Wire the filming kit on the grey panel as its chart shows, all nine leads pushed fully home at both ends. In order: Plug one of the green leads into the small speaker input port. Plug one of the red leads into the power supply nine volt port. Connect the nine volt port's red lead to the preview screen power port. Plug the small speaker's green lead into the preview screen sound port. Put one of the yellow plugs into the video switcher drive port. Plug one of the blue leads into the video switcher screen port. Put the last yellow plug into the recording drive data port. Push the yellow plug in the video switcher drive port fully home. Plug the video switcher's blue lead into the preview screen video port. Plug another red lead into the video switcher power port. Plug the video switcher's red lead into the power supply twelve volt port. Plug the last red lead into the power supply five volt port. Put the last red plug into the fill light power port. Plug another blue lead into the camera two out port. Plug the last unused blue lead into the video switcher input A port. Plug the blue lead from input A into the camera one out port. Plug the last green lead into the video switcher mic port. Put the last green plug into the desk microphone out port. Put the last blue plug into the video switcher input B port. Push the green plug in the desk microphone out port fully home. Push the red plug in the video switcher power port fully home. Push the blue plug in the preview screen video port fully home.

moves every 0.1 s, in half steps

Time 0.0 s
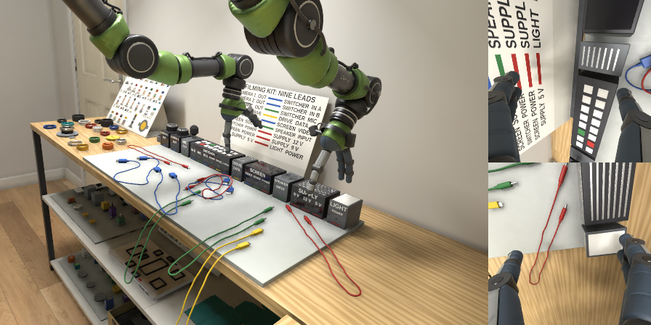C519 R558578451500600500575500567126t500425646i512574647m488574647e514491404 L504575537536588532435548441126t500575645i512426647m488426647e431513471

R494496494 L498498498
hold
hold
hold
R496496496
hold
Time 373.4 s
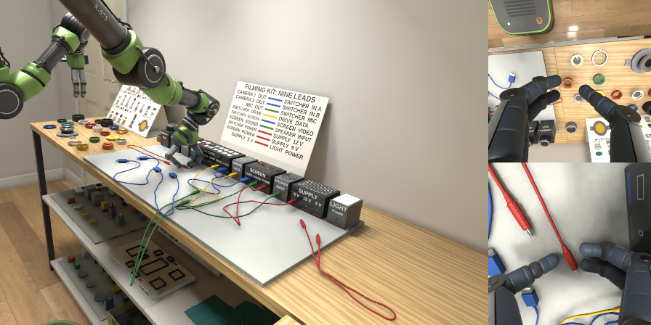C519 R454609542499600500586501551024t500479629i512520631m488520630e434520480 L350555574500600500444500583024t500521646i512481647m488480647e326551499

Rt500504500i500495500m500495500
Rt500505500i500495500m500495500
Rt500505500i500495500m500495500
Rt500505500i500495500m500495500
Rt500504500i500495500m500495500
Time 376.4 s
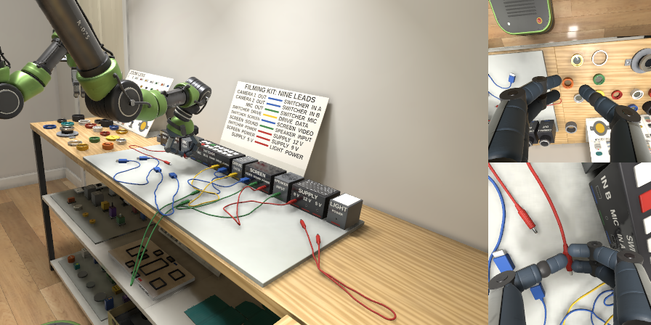C519 R454598541512597520590481539002t500489628i512507630m488509630e424538460 L350555574500600500444500583024t500521646i512481647m488480647e326551499

R490468488512506496500
R485448481520510495500
R481436477524512493500t500510494i500488492m500491495
R479432477526514493500
R481436479524512493500t500511494i500487491m500491494
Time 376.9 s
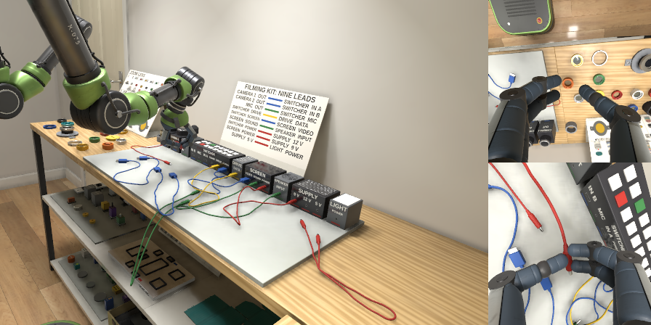C519 R451588539518593532591472530001t500489627i512506631m488508630e419543451 L350554574500600500444500583024t500521646i512481647m488480647e326551499

R483446483520510495500
R487458485514508495500t500511494i500486490m500490494
R492474490510506496500
Rt500512493i500485489m500489493
hold
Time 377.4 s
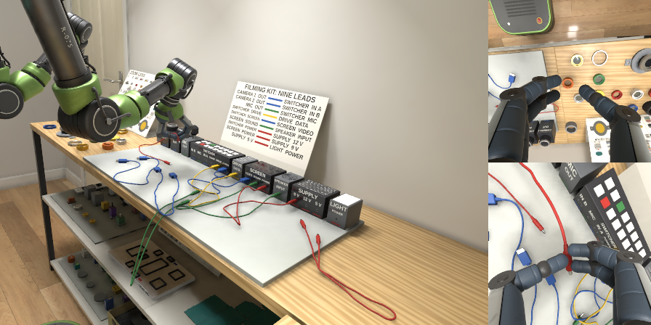C519 R450582537522589539592467523001t500490627i512507631m488508630e415546444 L350555574500600500444500583024t500521646i512481647m488480647e326551499

hold
hold
R498500498 L498500498
R498508498i500484488e502510502 L498508498e500510502
R498526498e502526502 L498526498e500526502
R500544498e502542502 L500544498e500544500
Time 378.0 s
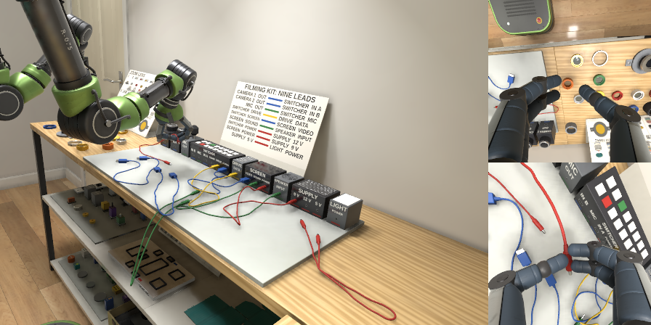C519 R449584537522589539592467523001t500490627i512507631m488508630e415548444 L350557574500600500444500583024t500521646i512481647m488480647e326553499

R500558498e502552502 L500558498e498554498
R500562498e502556502 L500562498e498558496
R500558498e502556502 L500558498e500558500
R498542498e502550504 L500542498e504552506
hold
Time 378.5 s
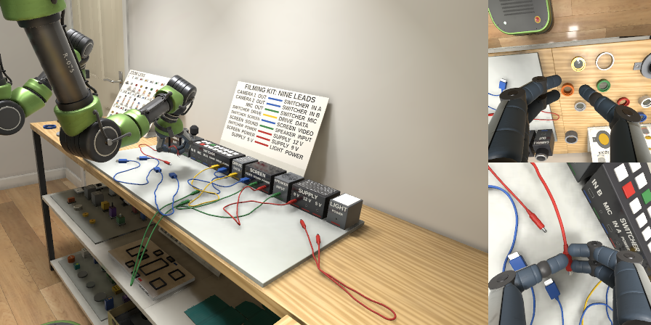C519 R450595537522589539592467523001t500490627i512507631m488508630e415558444 L350568574500600500444500583024t500521646i512481647m488480647e326563499

hold
Rt500512494i500483487
L498500496
hold
hold
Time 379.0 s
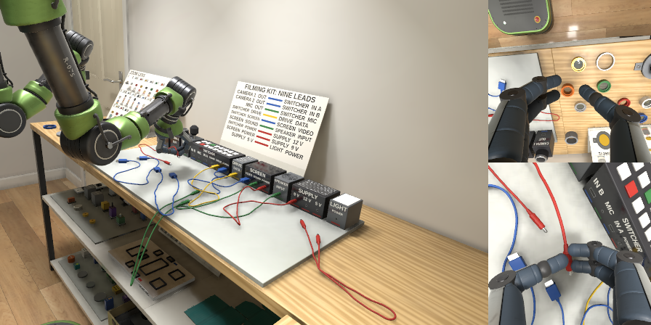C519 R449595537522589539592467523001t500490627i512507631m488508630e415560444 L350568574500600501444500583024t500521646i512481647m488480647e326565499

hold
R502500496502492496500
R506500496506484490500
R510500494511474484500
R512502492513466478500
R512502490515456473500t500511494i500483486
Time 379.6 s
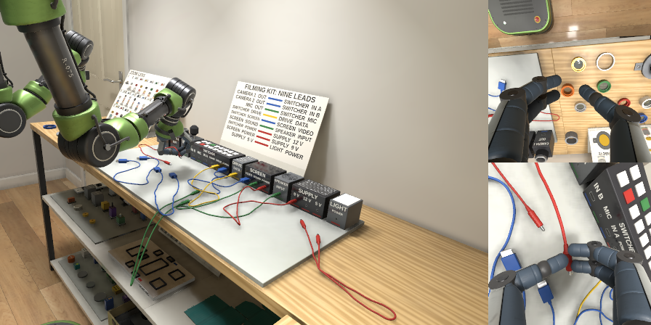C519 R451595537523586545586460531001t500490627i512507631m488508630e415561442 L350568574500600500444500583024t500521646i512481647m488480647e326565499

R514504491513448466500
R516502491509440462500
R518504491505436460500
R518502491499434460500
R516504491495434460500
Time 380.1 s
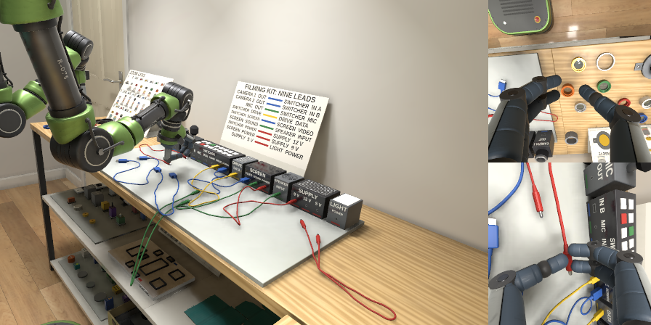C519 R454596536522577560557440557001t500490627i512507631m488508630e413562438 L350568574500600500444500583024t500521646i512481647m488480647e326565499

R516504491489434460500
R514504491485434459500t500511495i500482485
R514502493481432461500
R514502493477434463500
R516502493473434465500
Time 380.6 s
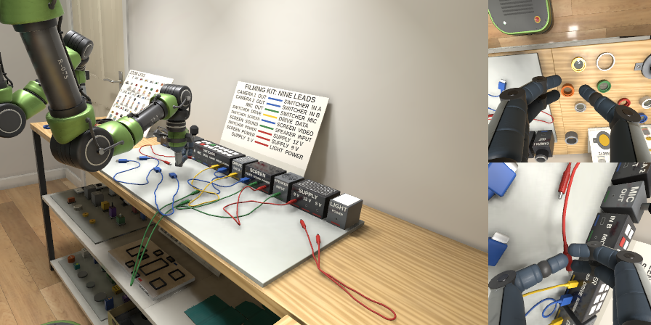C519 R457597534514578561509438578001t500490627i512507631m488508630e413562439 L350568574500600501444500583024t500521646i512481647m488480647e326565499

R516502493469436465500
R516502495465436467500
R514502495461438469500
R516502493457442470500
R516502493453446472500
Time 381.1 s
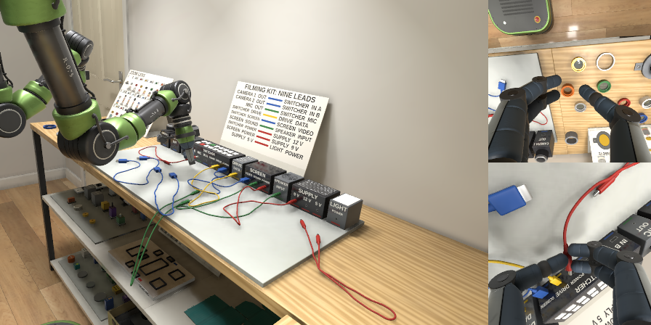C519 R460598533509588546462460583001t500490627i512507631m488508630e414560445 L350568574500600501444500583024t500521646i512481647m488480647e326565499

R514504493447450474500
R514506491445456476500i500482484
R512508492445464480500
R512510492446474486500
R514514501454486492500
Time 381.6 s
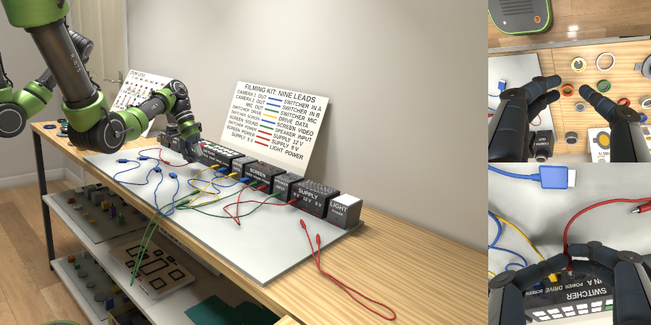C519 R463600531513598516435496576001t500490627i512507631m488508630e415556455 L350568574500600501444500583024t500521646i512481647m488480647e326565499

R518520507462496499500
R521524515472506503500
R521524517480510505500
R519520515486512505500
R516514511492510504500
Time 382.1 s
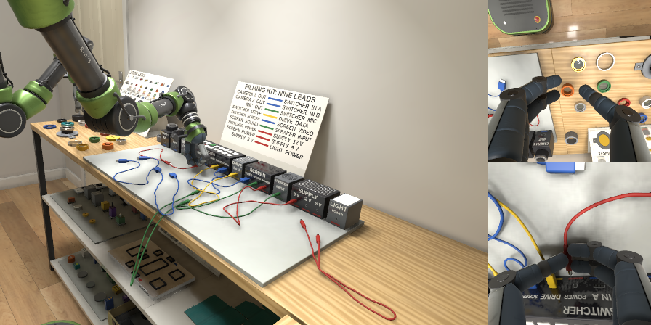C519 R467604534512599496436511576001t500490627i512507631m488508630e420548468 L350568574500600500444500583024t500521646i512481647m488480647e326565499

R510508506t500510496i500481483
R504502502498504502500
hold
hold
hold
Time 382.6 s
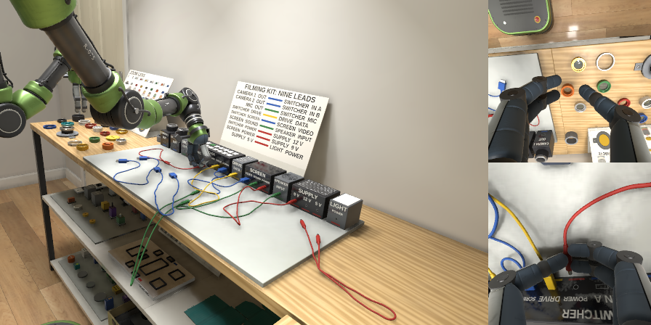C519 R468605535511599493439512578001t500489628i512507631m488508630e422545471 L350568574500600500444500583024t500521646i512481647m488480647e326565499

hold
R504498504
R510498510502500500500
R513496517
R517498517
R515496517
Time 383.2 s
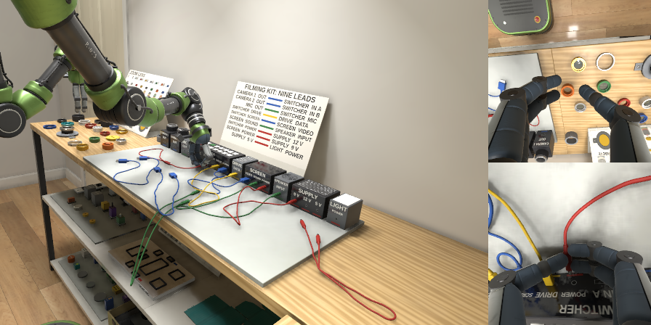C519 R470605537511599493439512578001t500489628i512507631m488508630e423543474 L350568574500600500444500583024t500521646i512481647m488480647e326565499

R514498513
R512498510i500481482
R512498508
R510498506
R510496506
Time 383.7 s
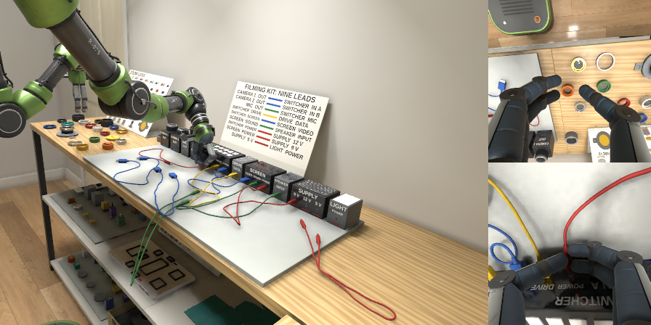C519 R473605539510599493439512578001t500489628i512507631m488508630e425540477 L350568574500600500444500583024t500521646i512481647m488480647e326565499

R508496504
R512494506
R514494509
R516494509
R516496511
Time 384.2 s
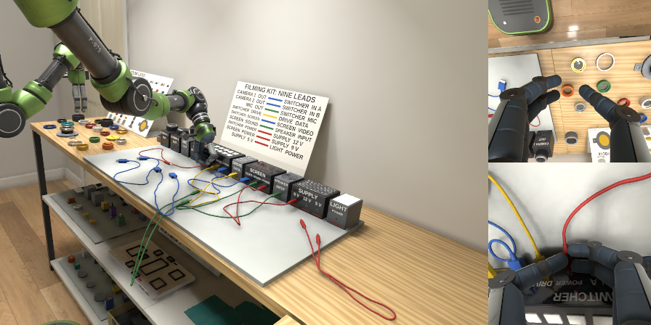C519 R473605540510599493438512578001t500489628i512506631m488508630e426538479 L350568574500600500444500583024t500521646i512481647m488480647e326565499

R518496513
R520496513t500514489i500487491m500488492
R521494515
R521494515
hold
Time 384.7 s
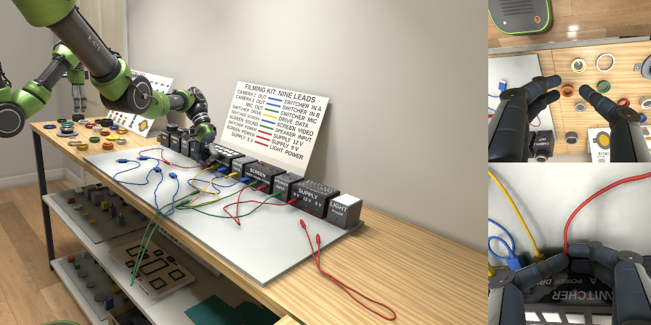C519 R474605541511599494437512577001t500490627i512507631m488508630e426537479 L350568573500600501444500583024t500521646i512481647m488480647e326565499

R520492513
R518492513
R512494506
R504494500
R500494496
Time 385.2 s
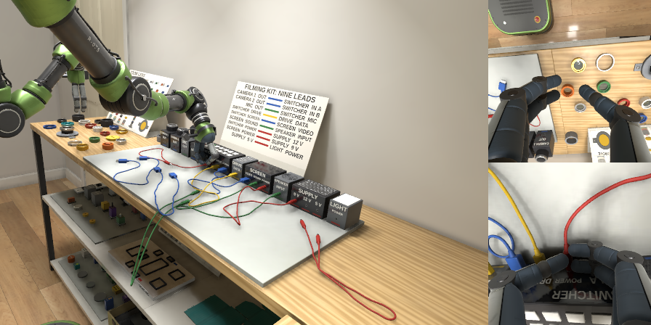C519 R474605541512599494436512576001t500490627i512507631m488508630e426538478 L350568573500600501444500583024t500521646i512481647m488480647e326565500

R498496494
hold
hold
hold
hold
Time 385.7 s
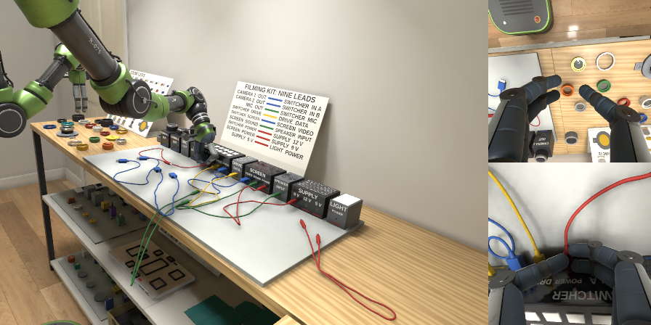C519 R474605541511599494437512577000t500490626i512507631m488508631e425539478 L350568574500600500444500583024t500521646i512481647m488480647e326565499

hold
Rt500510494i500489493m500491494
R502496496t500503498i500496498m500497498
Rt500499500i500501500m500501500
Rt500498500i500502500m500502500
Rt500497500i500504500m500503500
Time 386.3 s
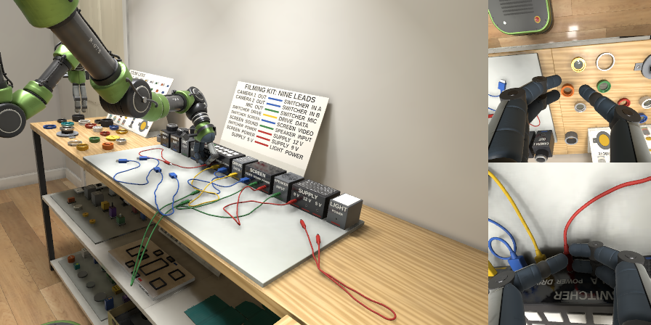C519 R474605540511599494438512577003t500489627i512508631m488510631e425539478 L350568574500600500444500583024t500521646i512481647m488480647e326565499

Rt500496500i500504500m500504500
Rt500494502i500508500m500507500
Rt500496502m500508499
Rm500507500
Rt500499501i500502499m500506500
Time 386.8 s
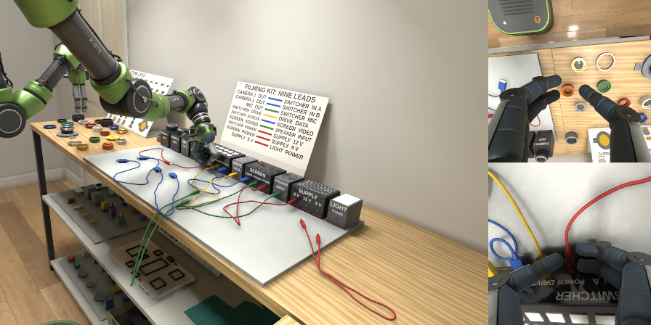C519 R474605540511599494438512578016t500483628i512516631m488517630e425539478 L350568574500600501444500583024t500521646i512481647m488480647e326565499

R500498502t500499501
R500500500498494502500
R498504500496488504500
R498508498494482506500
R496510496494482506500m500500501
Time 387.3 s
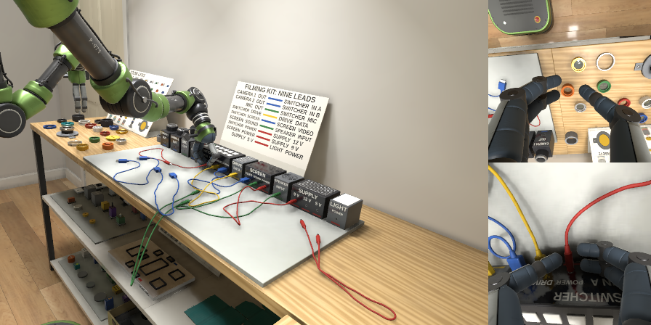C519 R474605540510599493434512574019t500482629i512517630m488520630e425539478 L350568574500600500444500583024t500521646i512481647m488480647e326565499

R498508494496486504500m500499501
Rm500497500
hold
R498498496
hold
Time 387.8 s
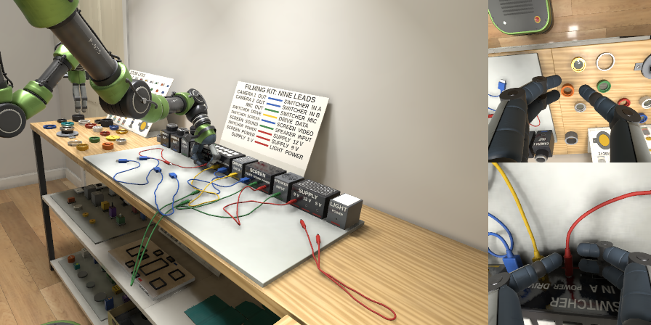C519 R473606540509599491430512570018t500482629i512517630m488518631e425540477 L350568574500600500444500583024t500521646i512481647m488480647e326565499

Rm500499500
Rt500504500i500496500m500496500
Rt500505500i500495500m500495500
Rt500505500m500495500
Rt500499500i500495500m500495500
Ri500495500m500495500
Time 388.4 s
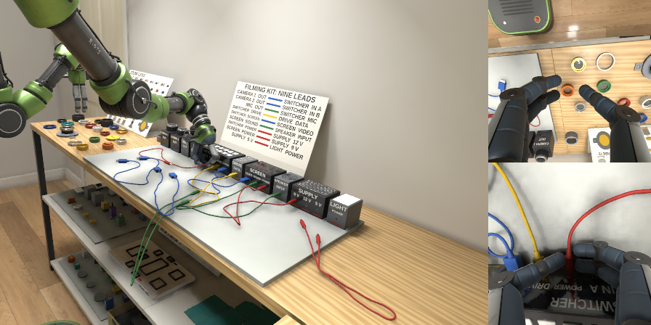C519 R473606540509599491430512570009t500486630i512512630m488512631e425540477 L350568574500600500444500583024t500521646i512481647m488480647e326565499

Ri500495500m500495500
Ri500495500m500499500
Ri500495500m500501500
Rt500507496i500497497m500495497
Rt500513492i500493495m500490495
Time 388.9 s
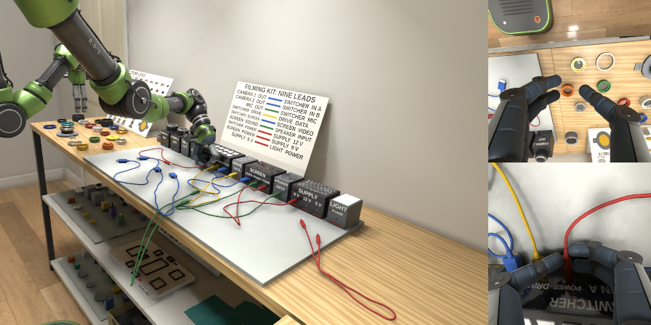C519 R473606540509599491430512570006t500485629i512507631m488509630e425540477 L350568574500600500444500583024t500521646i512481647m488480647e326565499

Rt500518488i500489492m500486492
R500496498t500516489
R500492498t500515490
R502492500
R506492502
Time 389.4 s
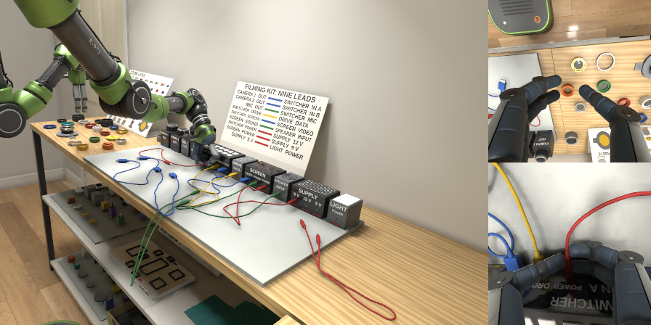C519 R473606540508599491430512570003t500487627i512507629m488508630e425540477 L350568574500600500444500583024t500521646i512481647m488480647e326565499

R508492506
R510492508500500500500
R512494510
R514494513
R515494515
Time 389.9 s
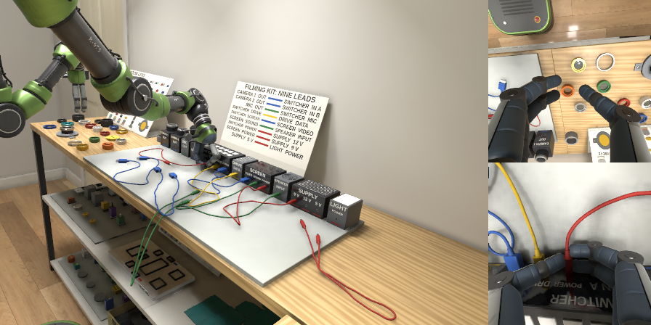C519 R474606540508599490430512570003t500488627i512507629m488508630e426538479 L350568573500600501444500583024t500521646i512481647m488480647e326565499

R515494515
R516492513
hold
R508492506
R500494500
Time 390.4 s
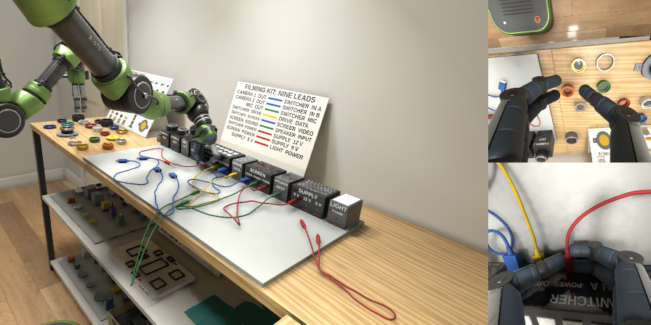C519 R474606540508599490430512570003t500488627i512507630m488508630e426537479 L350568573500600501444500583024t500521646i512481647m488480647e326565500

R496494496 L502500500
R496494494
R496494494
R496494496
hold
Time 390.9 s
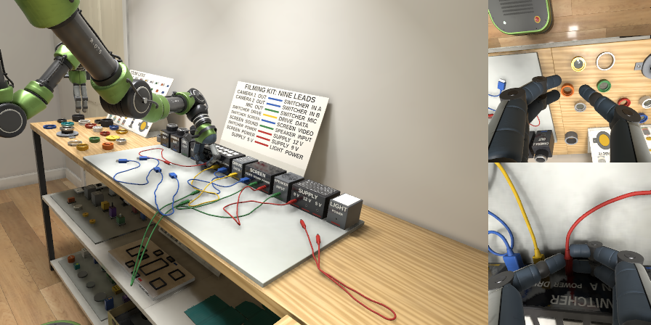C519 R474606540508599491430512570003t500488627i512507630m488508631e425539477 L351568574500600500444500583024t500521646i512481647m488480647e326565499

hold
hold
R500496498
Rt500510494i500493496m500492495
Rt500501499i500503499m500501498
R500496498t500495502i500509501m500508500
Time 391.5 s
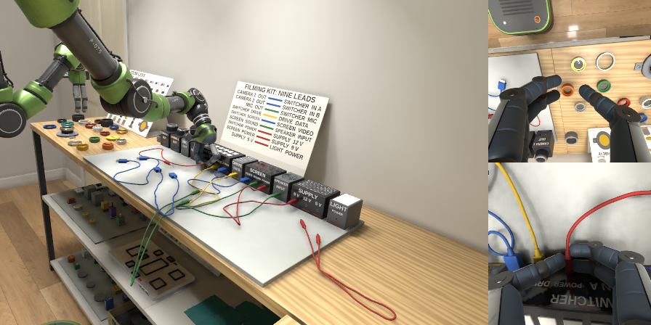C519 R474606540508599491430512570004t500487628i512508630m488509631e425539478 L350568574500600500444500583024t500521646i512481647m488480647e326565499

Rt500494502i500510501m500508500
Rt500494502i500508501m500507500
Rt500498501i500503500m500503500
R500500498
hold
hold
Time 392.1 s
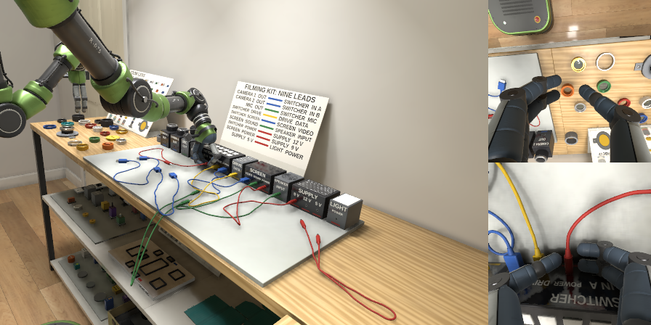C519 R474606540508599491430512570018t500482630i512517631m488517630e425539478 L350568574500600500444500583024t500521646i512481647m488480647e326565499

R494484492
R487468485502498500500
R475454475504494498500
R463450463508492496500
R454454452510488494500
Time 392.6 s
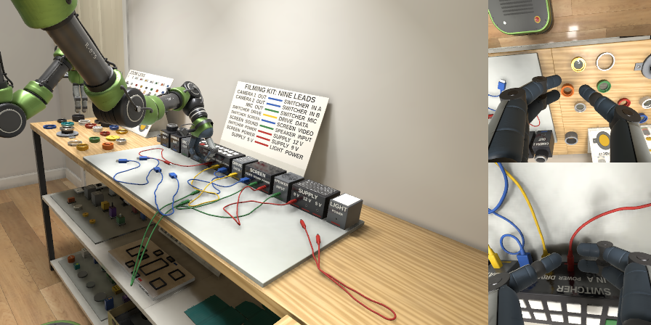C519 R470599537510599494428511568018t500482630i512517630m488517630e422544473 L350568574500600500444500583024t500521646i512481647m488480647e326565499

R448464446512486492500
R448474446510486492500
R452484450510488494500
R459492460508490496500
R469496469506492496500
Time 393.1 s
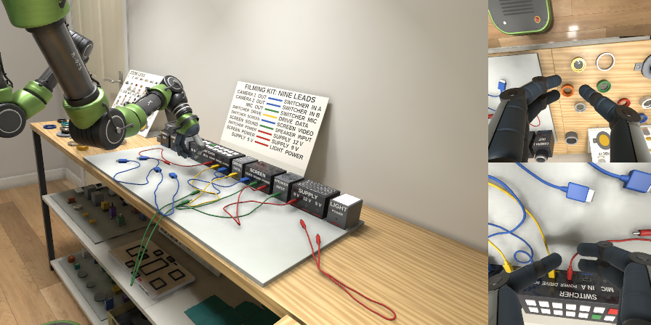C519 R461595528514599502423510563018t500482630i512517630m488517630e414555457 L350568574500600500444500583024t500521646i512481647m488480647e326565499

R481498479
hold
hold
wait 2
R500494496 L500494498
R500480496e500482500 L500480498e500482502
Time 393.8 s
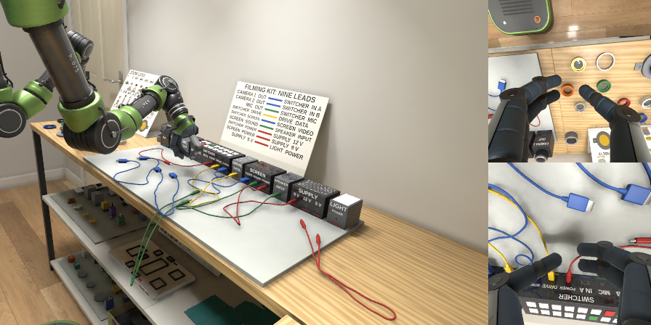C519 R459595526515599503422510562018t500482630i512517630m488517630e413557454 L350568574500600500444500583024t500521646i512481647m488480647e326565499

R500462498e500464502 L500462498e502464502
R500444498e500448502 L500444498e502448504
R498436498e502442502 L498436496e504442504
R498436498e500442502 L498436496e502442504
R498446498e500442500 L498446498e498442498
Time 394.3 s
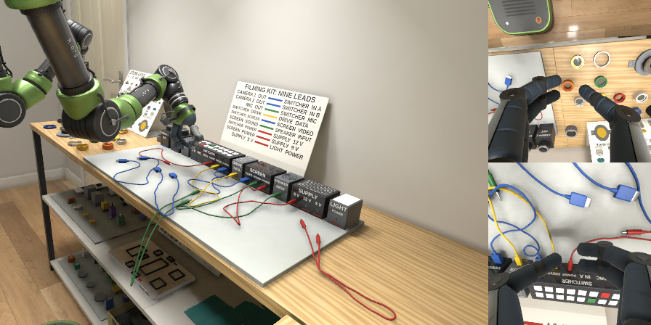C519 R459586526515599503422510562018t500482630i512517630m488517630e413549454 L350559574500600500444500583024t500521646i512481647m488480647e327557500

R500466498e500458500 L500464498e498458496
L500482498
hold
hold
hold
R496498502510504502500t500498500i500502500m500502500
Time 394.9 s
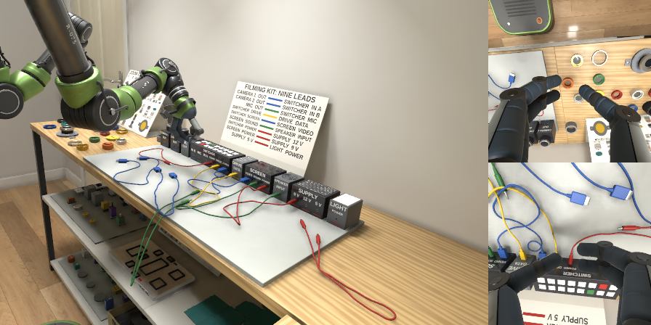C519 R459582526515599503422510562018t500482630i512517630m488517630e413543454 L350555574500600500444500583024t500521646i512481647m488480647e326551499

R492500508518508505500
R488504512530514507500
R485508515540520511500
R483510519547530516500
R479510521551540522500
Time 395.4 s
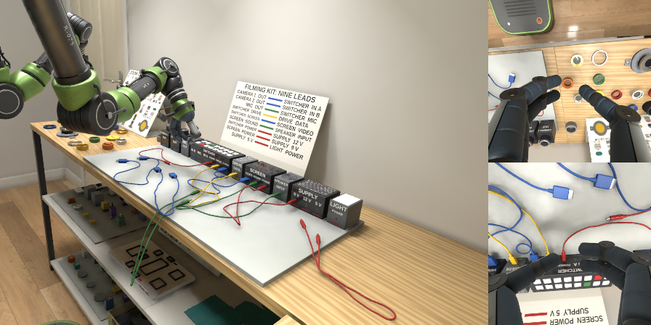C519 R457583530511597521428493569022t500480630i512519631m488519631e412545450 L350554574500600500444500583024t500521646i512481647m488480647e326551499

R477512519551550526500
R477514519551558530500
R475516517545564532500
R477514515541568534500
R477514515535570535500
